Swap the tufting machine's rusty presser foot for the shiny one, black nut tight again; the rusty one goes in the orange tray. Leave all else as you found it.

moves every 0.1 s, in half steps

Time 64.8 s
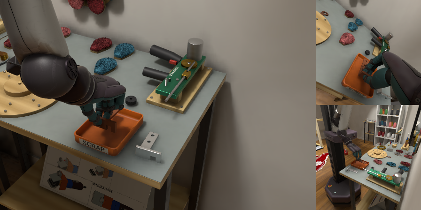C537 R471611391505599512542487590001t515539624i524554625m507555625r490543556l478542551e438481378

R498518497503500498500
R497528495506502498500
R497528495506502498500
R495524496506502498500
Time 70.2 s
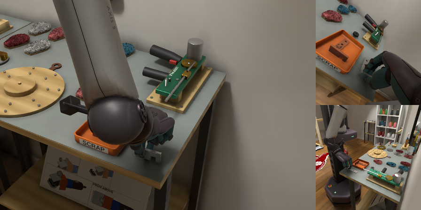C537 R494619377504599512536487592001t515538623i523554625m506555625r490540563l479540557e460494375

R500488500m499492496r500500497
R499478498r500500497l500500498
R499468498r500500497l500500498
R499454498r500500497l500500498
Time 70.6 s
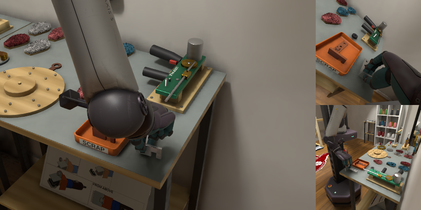C537 R494615378504599512536487592001t515539623i523555625m506555625r490540560l479540554e458491374

R499436498
R497416499500502500500i499491496r500501498l500501498
R503408517500504500500
R509414544500506500500e415442485
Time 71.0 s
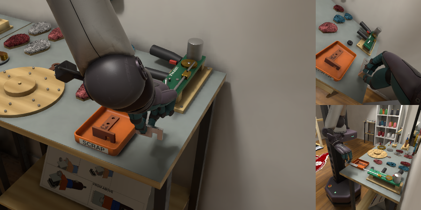C537 R495602379505599512538487592001t515539623i524554625m506555625r490541558l478541552e448481369

R518438576500506500500r499501499l500501498
R525466603500506500500
R528486615499506498500
R528498615500506500500r500501499
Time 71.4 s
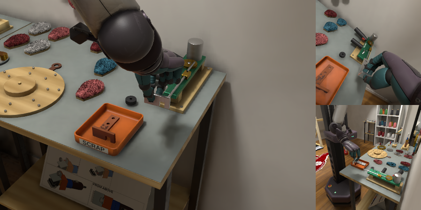C537 R499596396505599511541488590001t515539623i524554625m506555625r490542557l478542551e438477371

R525500603
R520502587
R517502568502502499500
R510506550
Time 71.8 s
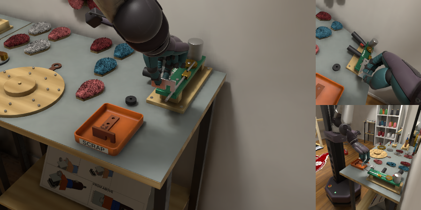C537 R502597411505599511542488590001t515539623i524554625m506555625r490542556l478542550e437479376

R509508532
R503512517
R502510506
R500506500
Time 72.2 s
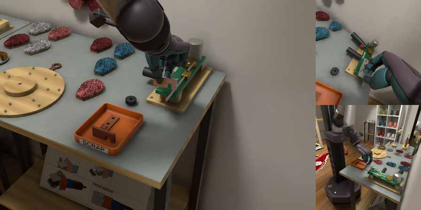C537 R503599414505599511543487590001t515539623i524554625m506555625r490542556l478542550e438481379

hold
hold
hold
R498506497508502495500
R497512495515504493500
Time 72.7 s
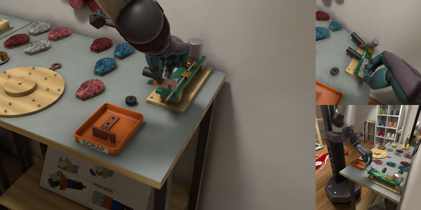C537 R503599414506599512543486589001t515539623i524554625m506555625r490542556l478542550e438482379

R497514492515504493500
R498510494
R501506497
R500506500
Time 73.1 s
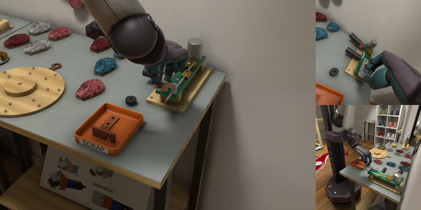C537 R502602414509598519544479588001t515539623i524554625m506555625r490542556l478542550e440484380

hold
R501504502
hold
R501502502
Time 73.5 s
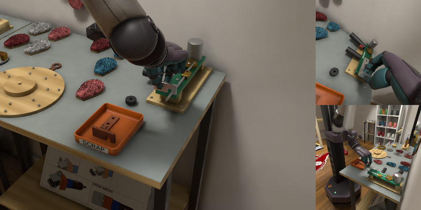C537 R503603414509598519544480588001t515538623i524554625m506555625r490542556l478542550e441485381

R500502500
R500502500
R499502498498500501500
hold
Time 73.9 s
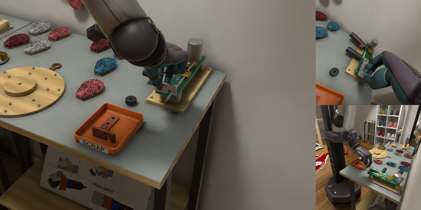C537 R503603415509598518544480588001t515538623i524554625m506555625r490542556l478542550e441485381

hold
hold
R499502498
R498506497t503517493i497491496r500501500
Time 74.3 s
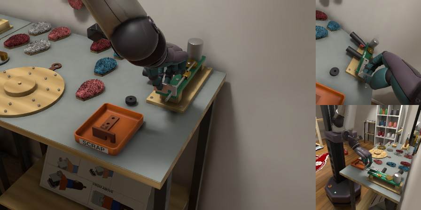C537 R503604414508598518544481588001t515538623i524554625m506555625r490542556l478542550e441485381

R498508497
R500508496
R501506497
R502506499
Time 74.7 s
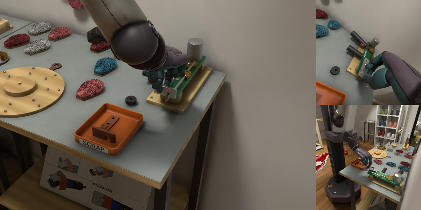C537 R503605414508598518544481588001t515539623i523554625m506555625r490543556l478542550e442486382

R500506500
R500506500
R499504498
hold
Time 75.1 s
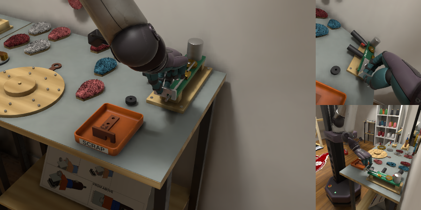C537 R503606415508598518544481588001t515539623i523554625m506555625r490543556l478542550e443487383

hold
hold
Rt501508497i499495498m500496498
R499496498t500499500i500499500m500499500
Rt500498500i500502500m500502500
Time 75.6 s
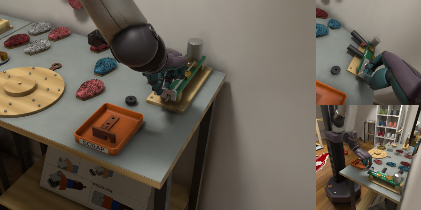C537 R503606414508598518544481588003t515537624i523555625m506555625r490543556l478542550e443487383

R499494498t500497500i500504500m500504500
R499486498t500490500i500512500m500512500r500499502l500499501
R497476499t500485500i500516500m500516500r500500504l501498505
R484466505499490498500i501513500r500499504l500499504
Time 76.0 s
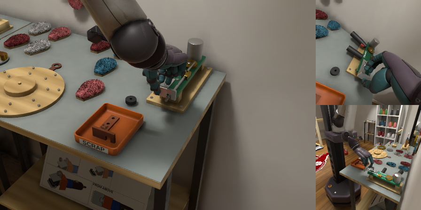C537 R503604415508598518544480588029t515525624i523569625m506569625r490543559l478540553e442486382

R468462513496476498500t500493500r500499503l501498504e473474487
R444470528483442499500t500498501r500497504l500499504e472480494
R427486539471412502500r500498504l501499504e478496509
R422512542466386503500e502524529
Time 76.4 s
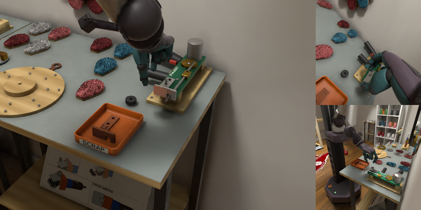C537 R493600419504599510510490599037t515521624i524573625m506573625r490540564l479539558e437482380

R429538533472380504500r500500502e523550547
R451560519483392503500r500500502l500500501
R472570508492414503500
R490566499498446501500
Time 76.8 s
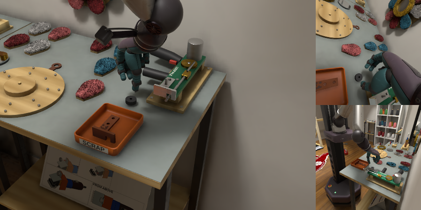C537 R485609423501600500452500588037t515521625i524573625m506573625r490540566l479539559e442491388

R498552497
R499530498501492502500
hold
hold
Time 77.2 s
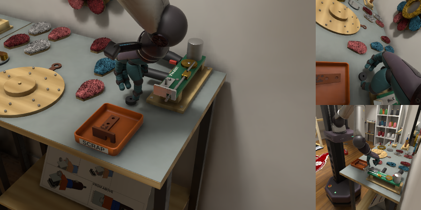C537 R485615423500600500446500584037t515521625i524573625m506573625r490540566l479539560e446497391

R499500498500500500500
hold
hold
R501498497
hold
hold
R501498497
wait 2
R500508500
R500518500
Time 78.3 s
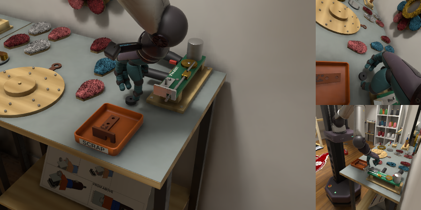C537 R485615423500600500446500584037t515521625i524573625m506573625r490540566l479539560e446497391

R501526502
R501526502
R501520502
R498514501
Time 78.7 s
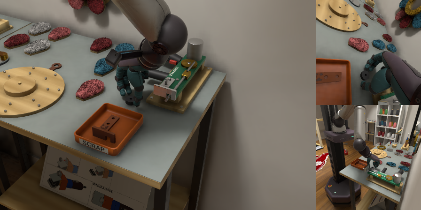C537 R485619423500600500446500584037t515521625i524573625m506573625r490540566l479539560e448500392

R500508500
R499504498
hold
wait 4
R497500499
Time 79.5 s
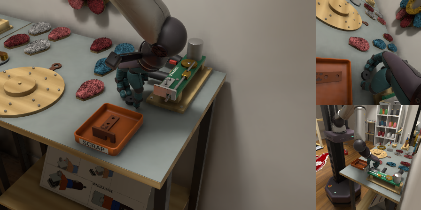C537 R485620423500600500446500584037t515521625i524573625m506573625r490540566l479539560e448501393

hold
hold
Rt500506500i500497501m500496501
hold
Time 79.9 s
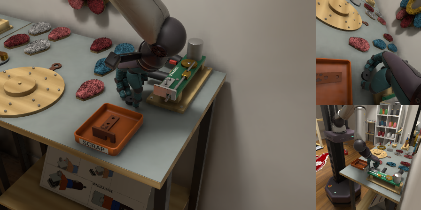C537 R485621423500600500446500584032t515524625i524571626m506571625r490540566l479539560e448501393

Rt500505500i500496500m500495500
Rt500505500i500494500m500494500
Rt500505500i500494500m500494500
Rt500505500i500494500m500495500
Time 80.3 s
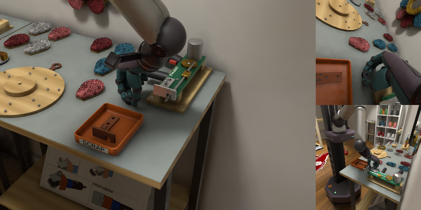C537 R485621423500600500446500584021t515529625i524565626m506565626r490540566l479539560e448501393

Rt500499500i500494500m500500499
Rt500502499i500498499m500498499
R501496497t501510497i499497498m500495498r500500499l500500499
R501492497t502517495i499495498m500492497r500500497l501500497
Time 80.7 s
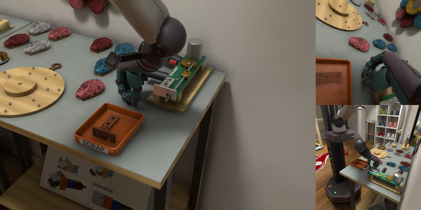C537 R485620423500600500446500584019t515529624i524563625m506564625r490540565l478539559e448501393

R501482497t501515496m500493498
R499472498500498500500r500500497l501501497
R499456498500480500500i499494498r500500497l501501497
R500440500500458500500m500492497r500500497
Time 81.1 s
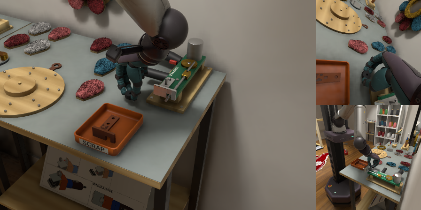C537 R485615423500600500442500581018t515530624i524563625m506565626r490540561l479540555e447499392

R500424500500422500500
R503418498500394500500t501515496i499493498m499491496r500500497l500500498
R518422498500374500500t501516495l500500498
R535434499500368500500t501518495i499492498m499490496
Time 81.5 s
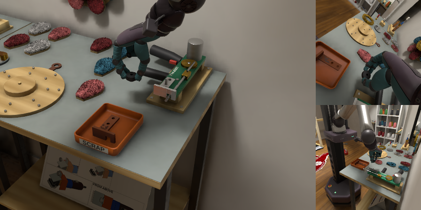C537 R486602424501600501406500534018t515530624i524563625m506564625r490540558l479540553e447498392

R558456501498366501500r500501498l500501499
R574474501498370501500l500501499
R582492503498388501500
R578500503500414500500r499501499l500501499
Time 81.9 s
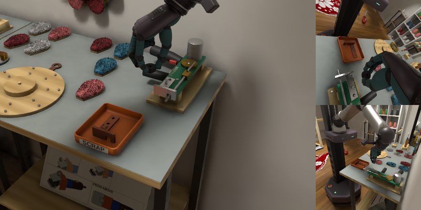C537 R498598425500600500407500463018t515530625i524562625m506564625r491541557l479541552e453511396

R560508502500448500500
R545512500
R525516498500492500500t501518494r500502499
R512518500
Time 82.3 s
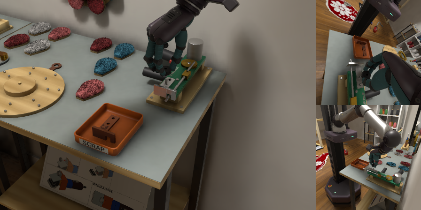C537 R506600425500600500415500448018t515531625i524562625m506564625r490542556l478542551e458520397

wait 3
R498500497
hold
hold
R502500496
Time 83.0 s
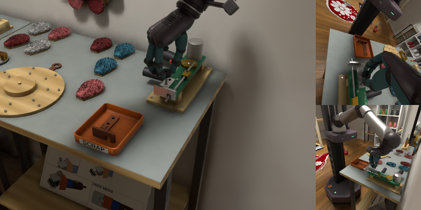C537 R506601425500600500415500448018t515531624i524562625m506564625r490543556l478542551e458522397

R505502497
R505504497
R501504497
R498506497
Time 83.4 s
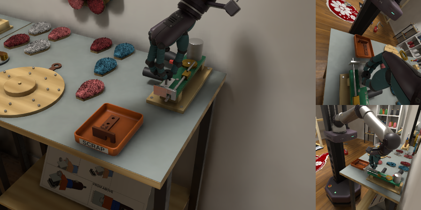C537 R507602425500600500415500448018t515531624i524562625m506564625r490543556l478542551e459523397

R498506497
R499506498
R499506498
R499504498
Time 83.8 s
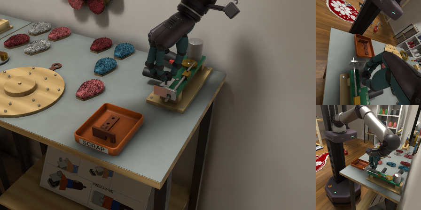C537 R506603425500600500415500448018t515531624i524562625m506564625r490543556l478542551e459523397

hold
hold
hold
R499502498
R499504498
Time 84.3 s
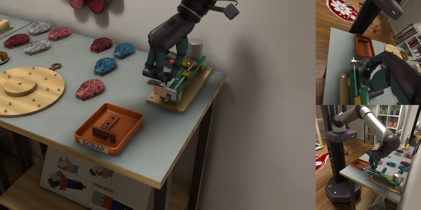C537 R506604425500600500415500448018t515531624i524562625m506564625r490543556l478542551e459523398

R497506499
R496504498500504500500
R496504498500508500500
R496502498500522500500
